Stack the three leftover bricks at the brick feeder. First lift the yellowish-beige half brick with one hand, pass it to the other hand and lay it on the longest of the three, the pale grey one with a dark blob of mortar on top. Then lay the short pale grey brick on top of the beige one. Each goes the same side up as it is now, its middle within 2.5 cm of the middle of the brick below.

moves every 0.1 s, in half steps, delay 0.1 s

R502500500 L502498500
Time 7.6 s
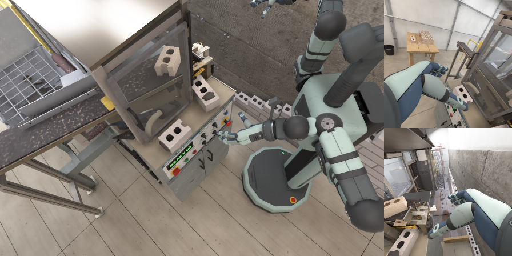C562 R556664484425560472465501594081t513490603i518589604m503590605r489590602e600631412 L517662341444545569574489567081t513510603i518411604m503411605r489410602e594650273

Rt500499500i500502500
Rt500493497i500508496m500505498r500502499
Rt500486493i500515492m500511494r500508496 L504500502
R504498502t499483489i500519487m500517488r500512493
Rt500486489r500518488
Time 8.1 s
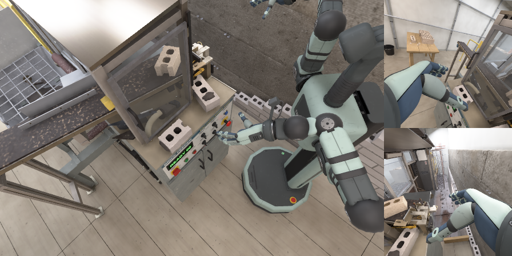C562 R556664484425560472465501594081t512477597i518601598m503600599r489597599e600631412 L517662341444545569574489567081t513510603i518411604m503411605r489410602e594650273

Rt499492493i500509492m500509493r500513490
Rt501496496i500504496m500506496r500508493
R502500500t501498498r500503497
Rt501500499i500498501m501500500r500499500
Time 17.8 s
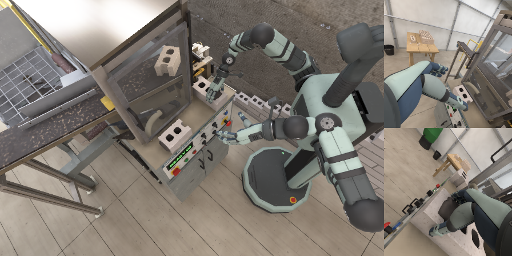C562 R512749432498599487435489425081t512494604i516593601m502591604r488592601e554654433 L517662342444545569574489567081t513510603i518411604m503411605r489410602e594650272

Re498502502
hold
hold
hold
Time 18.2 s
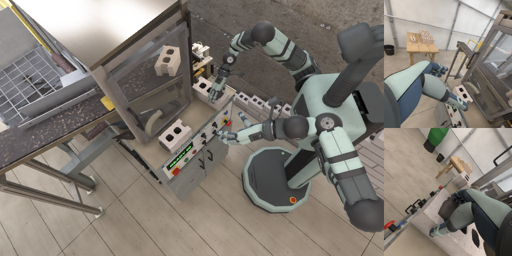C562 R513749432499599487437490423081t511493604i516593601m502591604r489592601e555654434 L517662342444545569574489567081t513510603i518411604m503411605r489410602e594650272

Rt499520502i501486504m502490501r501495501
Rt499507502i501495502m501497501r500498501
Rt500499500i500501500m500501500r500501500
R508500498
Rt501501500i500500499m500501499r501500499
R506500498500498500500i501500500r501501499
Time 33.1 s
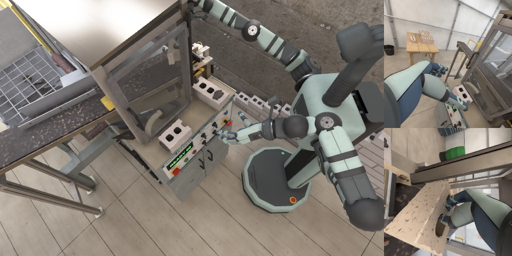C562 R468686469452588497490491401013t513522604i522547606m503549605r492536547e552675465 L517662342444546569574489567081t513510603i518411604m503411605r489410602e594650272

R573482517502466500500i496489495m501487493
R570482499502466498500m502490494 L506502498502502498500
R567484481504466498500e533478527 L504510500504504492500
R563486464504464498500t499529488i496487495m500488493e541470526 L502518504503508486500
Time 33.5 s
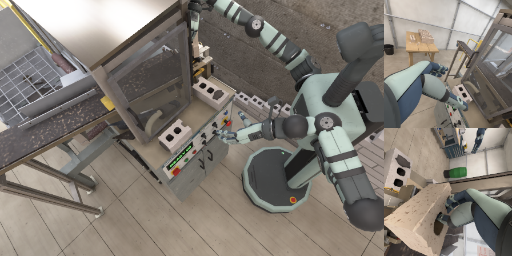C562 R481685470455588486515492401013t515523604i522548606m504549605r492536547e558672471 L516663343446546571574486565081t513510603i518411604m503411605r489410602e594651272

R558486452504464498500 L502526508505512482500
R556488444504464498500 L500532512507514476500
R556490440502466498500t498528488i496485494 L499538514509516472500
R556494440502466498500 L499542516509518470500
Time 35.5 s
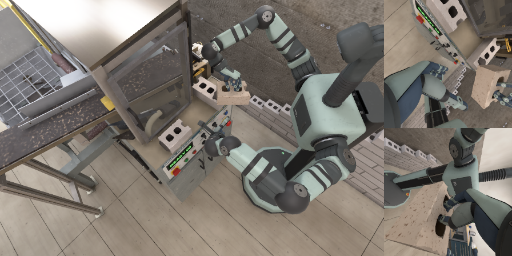C562 R529711409504590457599490488013t509523604i518547605m507549605r492536547e560659462 L513710367550518584528404504081t513510603i518411604m503411605r489410602e556671287

R530530447500466498500 L501554526511518470500
R528526451500468500500 L503556526511516468500
R526524455498472500500 L503554526513516469500
R523520463498478500500t503528488 L503550524511516474500
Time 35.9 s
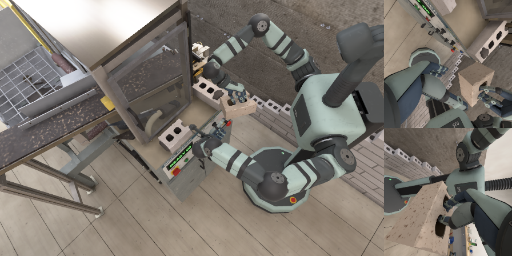C562 R533717400514590459599489509013t508523604i518547605m507549605r492536547e555659453 L513720371562500579508400495081t513510603i518411604m503411605r489410602e548677295

R521514469498482500500 L505544522509514478500
R517508477500484500500 L505534520507510482500
R513504483500488500500 L505524514505508486500
R512500490t504528488i499487495m497484491 L506514508504504492500
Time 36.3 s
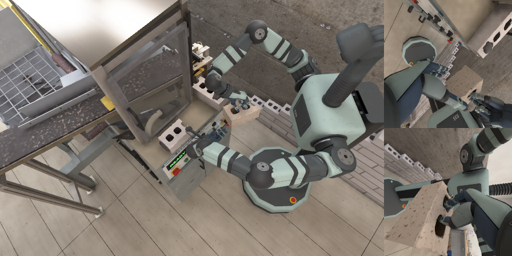C562 R536722393520590460597488522013t509523604i518547605m507549605r492536547e552660444 L513728376568485572491401488081t513510603i518411604m503411605r489410602e542686305

R508496496 L506506504
L506500500500500500500
Rt504529488i498489495
R504494502498498502500 L504498500
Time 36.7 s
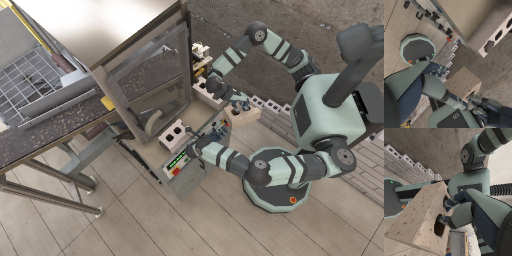C562 R537722392521590461597488523013t510523604i520547606m507549605r492536547e551660442 L513730376568483571488402487081t513510603i518411604m503411605r489410602e541688308

hold
hold
R506492500
hold
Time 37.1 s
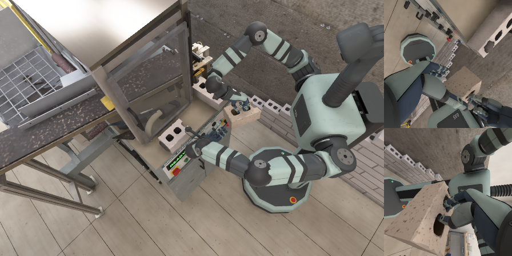C562 R537723392521589460596489524013t511523604i520547606m507549605r492536547e551660442 L513730376568483571488401487081t513510603i518411604m503411605r489410602e541688308

R508492502 L508496498
L510496498
Rt504529488m498484490
hold
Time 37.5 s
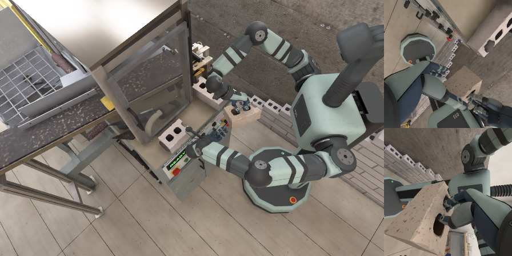C562 R537722392521589460596489524013t511523604i520547606m505549605r492536547e551659442 L513730376568483571488401487081t513510603i518411604m503411605r489410602e541688307

L504498500
Rm502488493
Rt499530487i498486494m503491495 L510498504498500498500
L516498511496502498500
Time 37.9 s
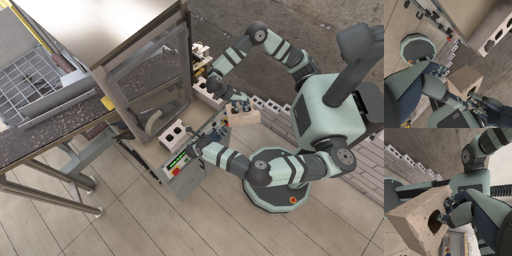C562 R537722392521589460596489524012t516522604i520549606m502546603r492536547e551659442 L513730376568483571488401488081t513510603i518411604m503411605r489410602e541688307

L523498519496504498500
R506506500t502513494i496486495m500494499 L531498527494504496500
Rm500494498 L531500529492504496500
Rt499489506i500503502m501507505r500498508 L531500529494504498500
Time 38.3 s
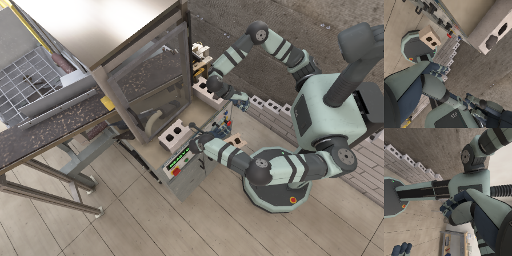C562 R538722392520589460596489524000t513539599i519541604m504539601r492536547e551659441 L519730381570484570485401493081t513510603i518411604m503411605r489410602e541687309

Rt500493506i501501501m501505505 L527498525496504498500
Rt500496504m501502504 L525498519
Rt500501502 L516498511498500500500
Rt501506498i499496498m500498498 L510498504498500500500
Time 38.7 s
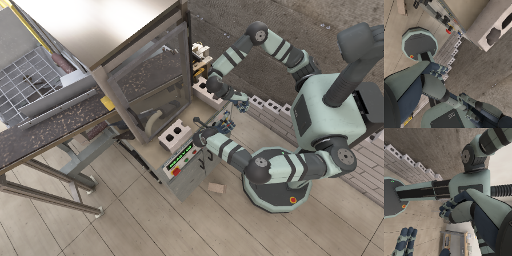C562 R537723392520589460596489524000t513533605i520542606m505542606r492534555e551659441 L523730386571485569484401495081t513510603i518411604m503411605r489410602e541688310

Rt502518493i498491496m499492495r500500498 L504498500
Rt502520491i497490496m499491495
Rt501510496i498495498m500495498r500500498
Rt501501500i499499500m501500501r500500498
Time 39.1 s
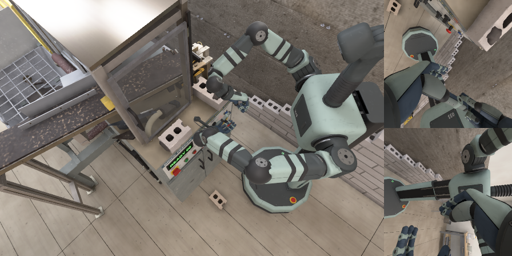C562 R537723392520589460596489524000t512538603i520541605m504540604r492534553e551659441 L523730386571486569484401496081t513510603i518411604m503411605r489410602e541687310

Rt501498501i500501500m501502501 L502498490
Rt500491501i502512502m501510501r500500501 L499498472
R506500496500504500500t499483500i501518501m500520502r500500503 L494498452
R506502488502510500500t500481500i501520500m500514500 L491500434
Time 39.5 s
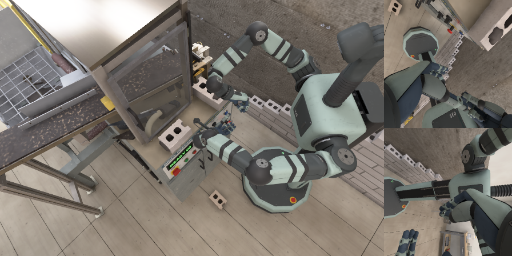C562 R537723392520589460596489524001t513532604i520546607m505546605r492534553e551659441 L523730382571486569484401496081t513510603i518411604m503411605r489410602e541687309

R507504478504516500500t500487500i499513498m500512499r500500502 L491500418500498500500
R509506472506522500500m500506499 L490502404500496500500
R511506466506528500500 L496506396500494500500
R512508459506534500500 L502510392500490500500
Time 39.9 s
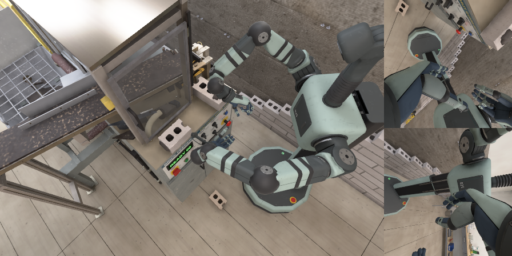C562 R538724386514591460599488507033t512517605i520562606m505562605r492534555e554655436 L520731361569486571484401495081t513510603i518411604m503411605r489410602e545682298

R512508457506536500500 L508512392500486500500
R512508457508538498500 L512514391500482500500
R510508458508538498500 L514516393500482500500
R510510458506538500500 L514516393500482500500
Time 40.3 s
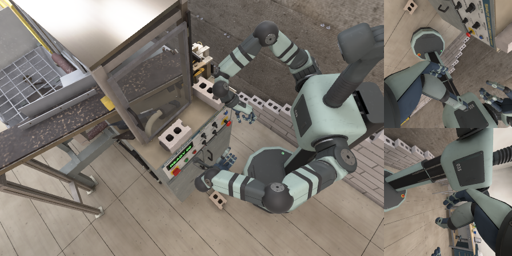C562 R540726377505593463597486480034t512516605i520563606m505563605r492534555e558650430 L521734338559485579485401493081t513510603i518411604m503411605r489410602e553681283

R508510458506538500500 L514516395500482500500
R508512458506538500500 L514516395498482500500
R506516454506538500500 L514516397498482500500
R504522452508538500500 L514516397500482502500
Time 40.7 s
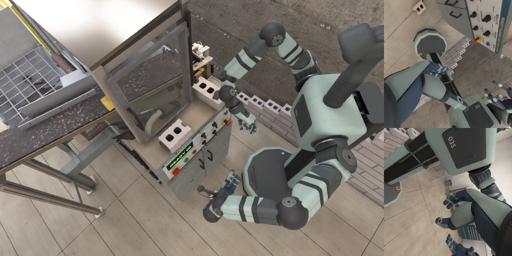C562 R541729367496595468587487453034t512516605i520563606m505563605r492534555e562646424 L523738315548486587486401491081t513510603i518411604m503411605r489410602e561680274

R500530450508536498500 L514514405500484500500
R496534448506538498500 L511512416500486500500
R494538446506538500500 L509510432500488500500
R494540446506536500500 L508508446500490500500
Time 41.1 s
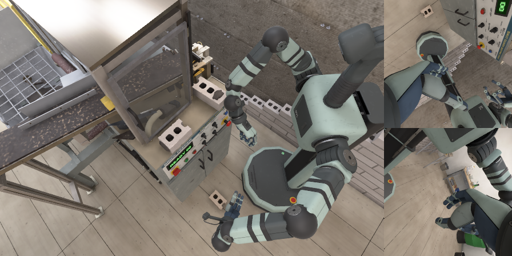C562 R540736355490596475571490430034t512516605i520563606m505563605r492534555e562647416 L525741297538485591487401489081t513510603i518411604m503411605r489410602e564681269

R494538450506534500500 L507504466498494500500
R494534456506532500500
R497528462504526500500e487516482
R497522472502520500500e486516495 L504498504500500500500
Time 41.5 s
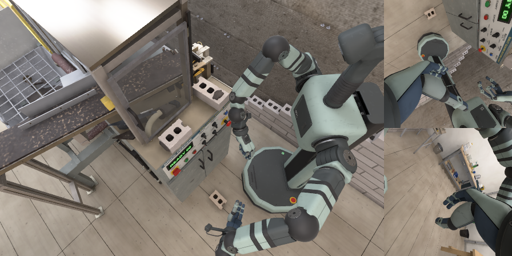C562 R538743346486597482555492417034t512516605i520563606m505563605r492534555e562649410 L526742292535486592487401490081t513510603i518411604m503411605r489410602e565682269

R497514484502514500500e490512494 L502498504
R502506494
hold
L504498502
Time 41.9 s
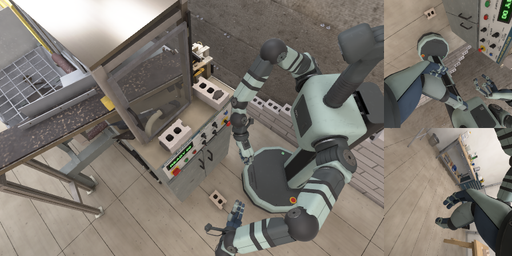C562 R537746343485598485548493412034t512516605i520563606m505563605r492534555e560651409 L526742292535486592487401490081t513510603i518411604m503411605r489410602e565682269

hold
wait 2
R498498504 L502498504
R496498506 L500498506
hold
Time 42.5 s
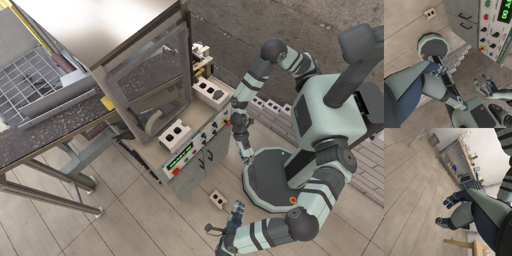C562 R537746343485598485548493412034t512516605i520563606m505563605r492534555e560651409 L526742292535486592487401490081t513510603i518411604m503411605r489410602e565682269

hold
hold
hold
R502502502 L504500502
R502506504e498510500 L502504504e494512504
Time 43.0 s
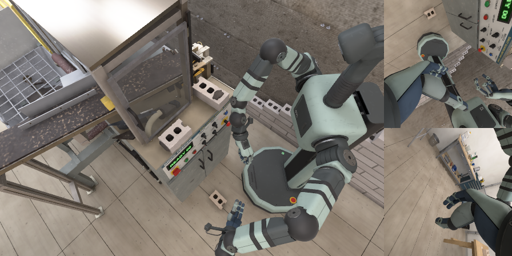C562 R537746343485598485548493412034t512516605i520563606m505563605r492534555e560651409 L525742292535486592487401490081t513510603i518411604m503411605r489410602e565682269

R502512504e498518500 L502512504e494520504
R502518502e498524500 L502518502e496526502
R502526502e498530500 L502524502e496532502
R504534502e498538500 L504532502e496538502
